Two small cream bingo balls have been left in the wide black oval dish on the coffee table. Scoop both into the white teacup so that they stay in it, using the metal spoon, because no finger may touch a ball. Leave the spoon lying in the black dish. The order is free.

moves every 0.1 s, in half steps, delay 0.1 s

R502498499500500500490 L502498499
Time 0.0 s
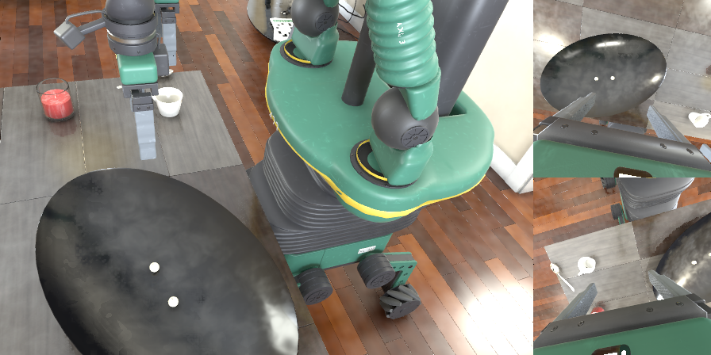C546 R460627463500600500532500405110e529530484 L464620384500600500469500595110e540536390

R499502506 L507498496
R496508512501498497486 L516496487
R489518526501496494500 L527496473
R481530541503496493490 L542498458
R474542555503494491500 L555498445
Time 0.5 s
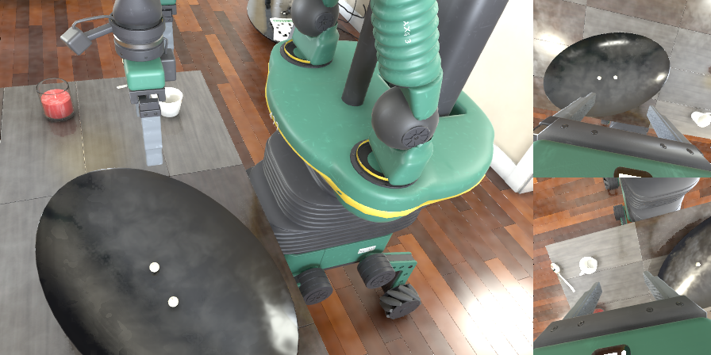C546 R458631467503600501533499406083e526531483 L468620380500600500469500595110e543535390

R468552568507492488490 L566496436
R466560577507492486500 L570496431
R465562578506492487490 L570496428
R463560579507490488500 L570496428
R463560579508490487490 L573496429
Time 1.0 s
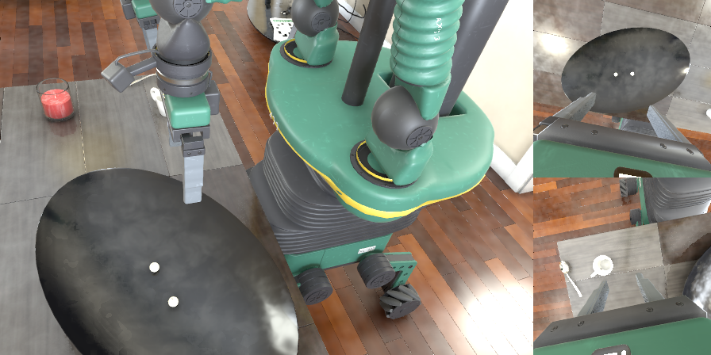C546 R449646485515599506540499408059e507537482 L485620362499600500469500595110e555531388

R463562579508490487500 L573498429
R463562579507490488497 L570498428
R463562579507492488500 L571498430
R463562579510492489500 L574496430
R461562580510490489500 L574496430
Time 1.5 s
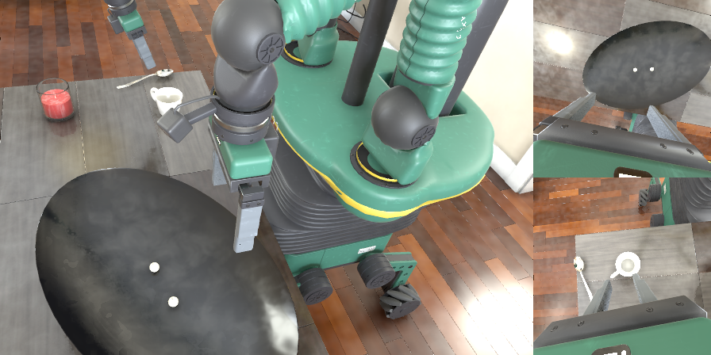C546 R439663506528595514547499412046e486552485 L504620343500600500469499595110e564530388

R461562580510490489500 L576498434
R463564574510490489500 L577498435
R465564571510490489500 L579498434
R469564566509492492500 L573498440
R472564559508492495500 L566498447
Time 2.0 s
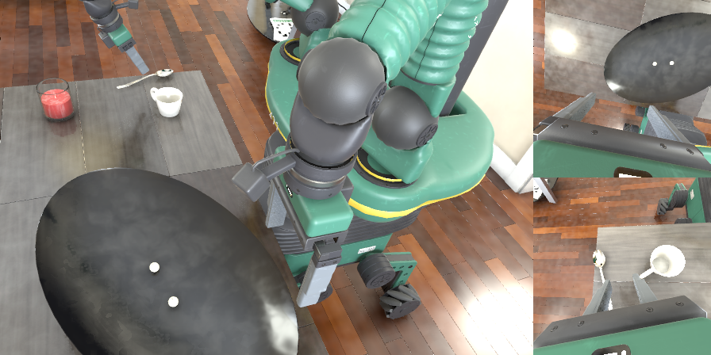C546 R429681526538590523555499416046e469576492 L524620325500600501469499595110e567530387

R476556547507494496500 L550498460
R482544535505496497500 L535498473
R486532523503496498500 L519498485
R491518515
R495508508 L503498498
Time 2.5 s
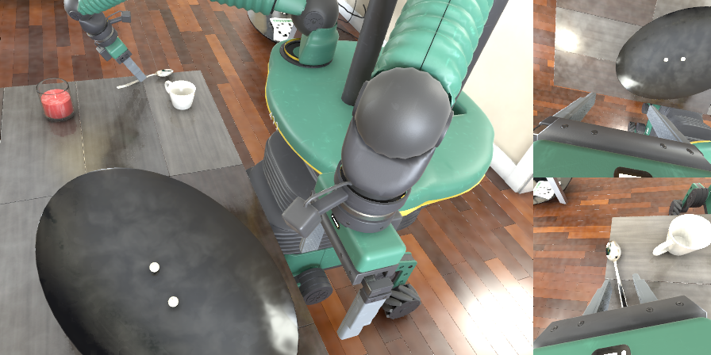C546 R424694536541587529558499419046e464599498 L534620317500600500469500595110e567530385

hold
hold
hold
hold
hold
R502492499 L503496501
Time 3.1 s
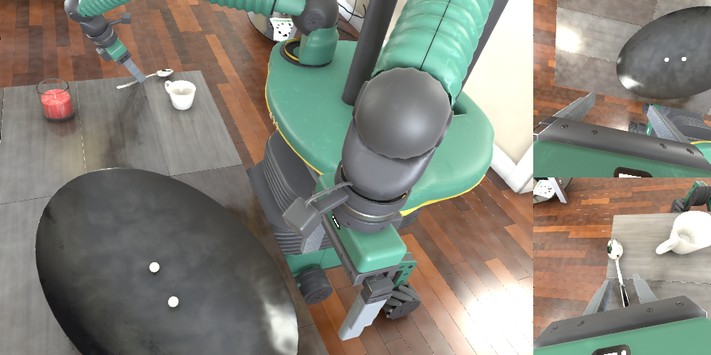C546 R424695537540587529558500419046e464601499 L534620317500600500469500595110e567530385

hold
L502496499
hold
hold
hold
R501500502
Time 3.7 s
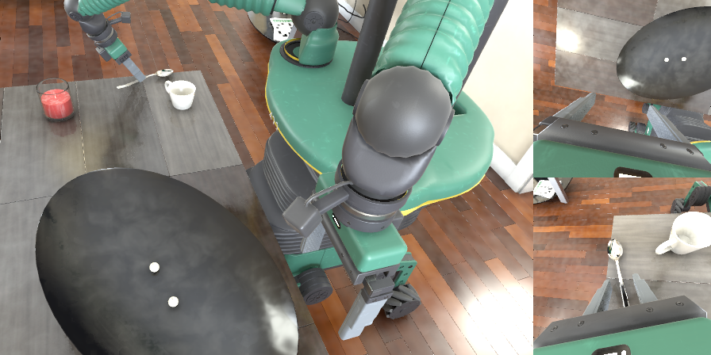C546 R424694537540587529558500419046e464600499 L534619317500600500469500595110e567530385

R501504502
R501506502
R500506500
R501508502
R501508502
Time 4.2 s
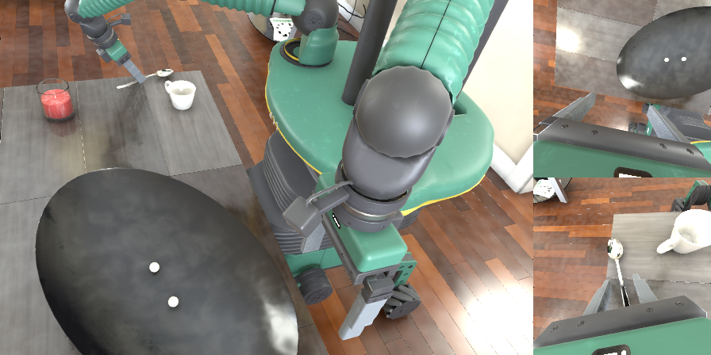C546 R424696537540587529558500419046e464602499 L534619317500600500469500595110e567530385

R501508502
R500508500
R502508499
R502508499
R502506499
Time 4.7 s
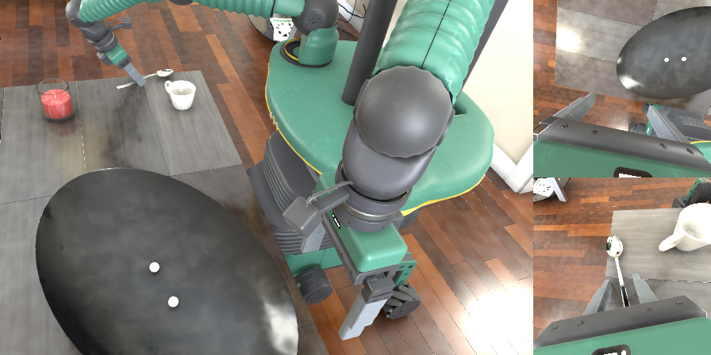C546 R424699538540587529558500419046e464605499 L534619317500600500469500595110e567530385

R501506502
R501506502
R502506499
R502496499
hold
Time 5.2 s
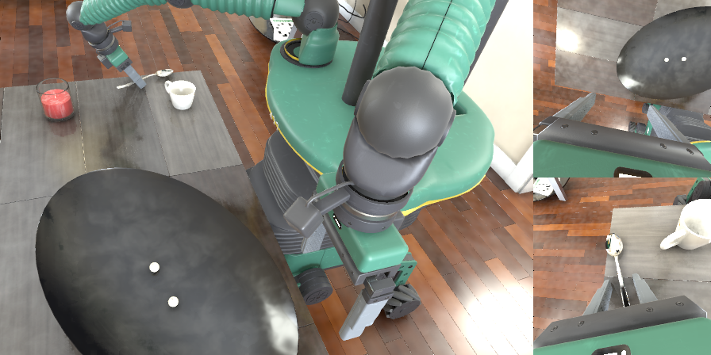C546 R424701538540587529558500419046e464607500 L534619317500600500469500595110e567530385

hold
hold
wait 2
R501496502502498499484
R501496502502498499460
R500496500500500500460
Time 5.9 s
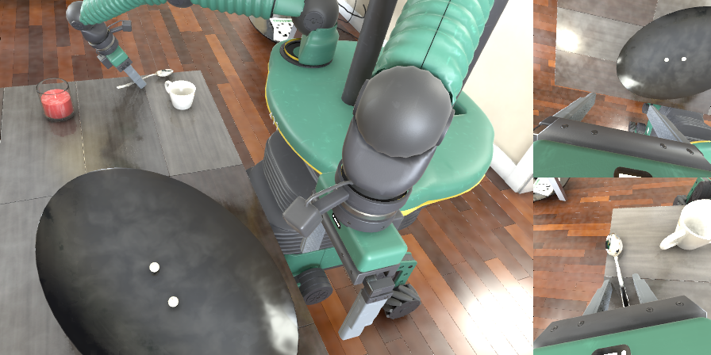C546 R424701538541587529559500419041e464607499 L534619317500600500469500595110e567530385

hold
hold
hold
Re501496509
Re504494521
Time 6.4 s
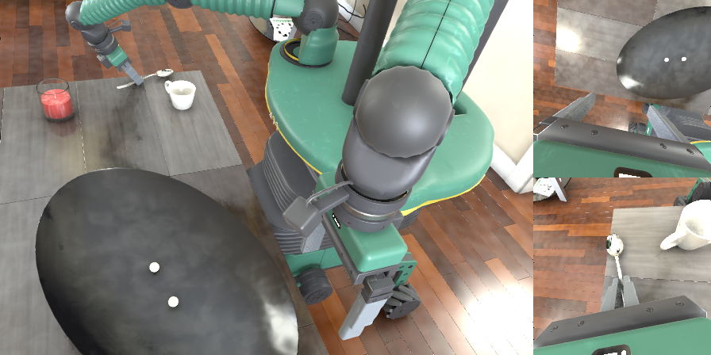C546 R423701538541586529559500419009e464607500 L534619317500600500469500595110e567530385

R503496501e504496528
Re506500542
Re506504534
Re506506527
Re506506527
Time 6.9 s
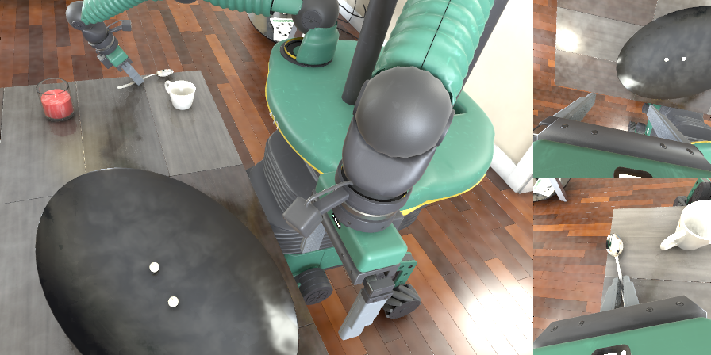C546 R424701538541586529559500419009e465607506 L534619317500600500469500595110e567530385

Re507510526 Le499500498
Re505510523
R500490500e503502512
R501480497e503492508
R501468494500502500500
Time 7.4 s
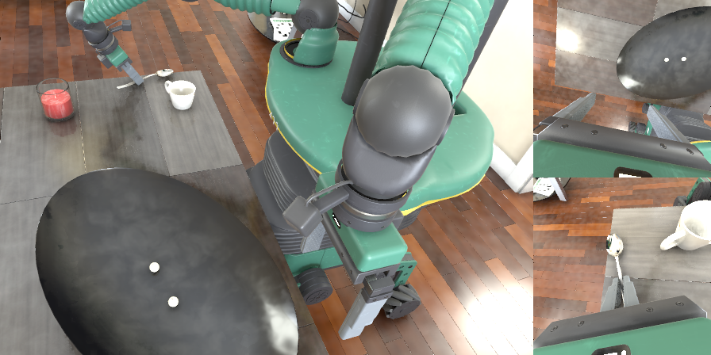C546 R424700538540587529559500419009e467608512 L534619317500600500469500595110e567530385

R503460486501506502500
R503454472499512503500
R503446460498518504500
R503444446496524505500
R505444437497528507500
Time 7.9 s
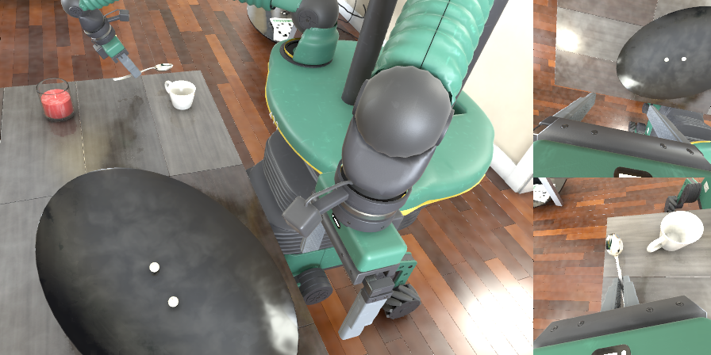C546 R423690532541588526552501415009e468598513 L534619317500600500469500595110e567530385

R505450430497530507500
R506456429497532507500
R508464428497534507500
R510470427498534508500e513464501
R513476425498534508500
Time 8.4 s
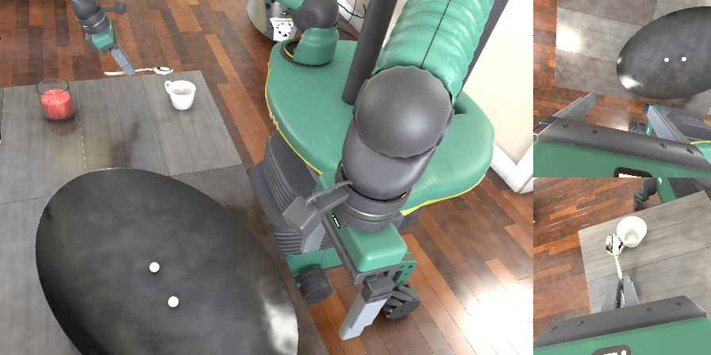C546 R424678515540591513526502404009e470586511 L534619317500600500469500595110e567530385

R514480426498534508500
R517482427498534508500
R520484428499534510500
R523482425501534509500
R523482425501534509500
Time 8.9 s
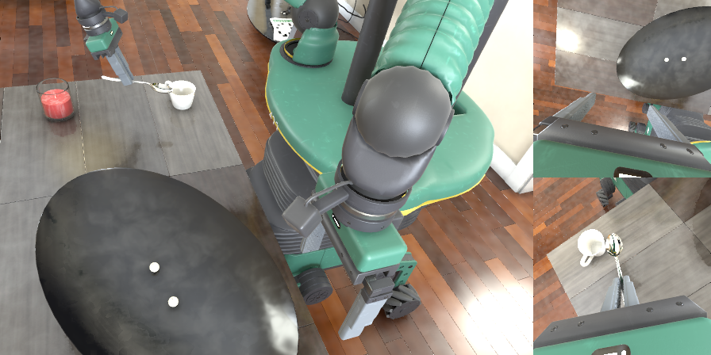C546 R428674497535594502499503400009e473575510 L534619317500600500469500595110e567530385

R526482426501534509500
R530482425501534509500e522460486
R532482424503534508500
R532484424503534508500
R533484422504534507500
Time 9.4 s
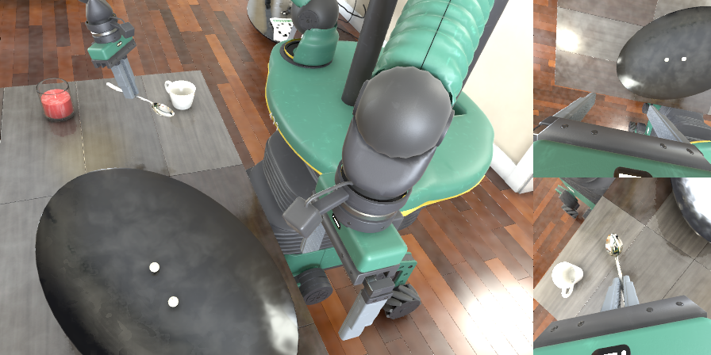C546 R435670475525597494464504407009e479563505 L534619317500600500469500595110e567530385

R537482421504534507500
R539482420504534507500
R540484419504534507500
R541484416506534506500e520474454
R543486415506534506500
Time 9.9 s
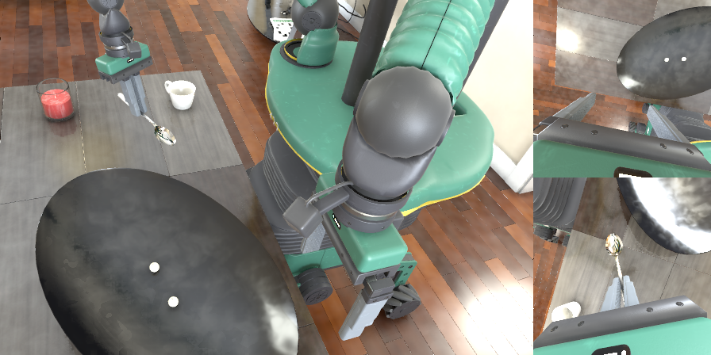C546 R445667454516598493436505423009e486552493 L534619317500600500469500595110e567530385

R544492414506534506500
R546496413506534506500
R545500411507534503500
R545506411507534503500
R545514408507532503500
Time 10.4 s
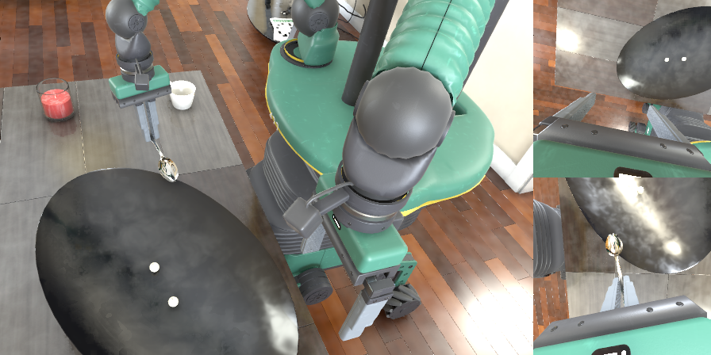C546 R456666430510599495415506447009e491548477 L534620317500600500469500595110e567530385

R545518408508532505500e506518429
R544522410508532505500
R543524412507530503500
R541522413506528501500
R539520420506528501500
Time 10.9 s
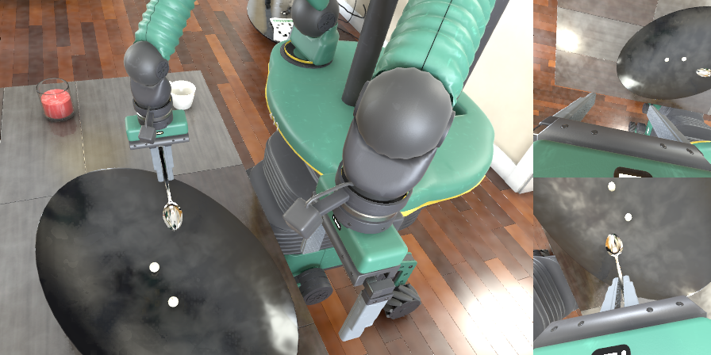C546 R468672406507600501403507475009e493553457 L534620317500600500469500595110e567530385

R535518425504526502500
R531516434504522502500
R524512446503516501500
R519508459503512501500
R513504472500510500500e496520483
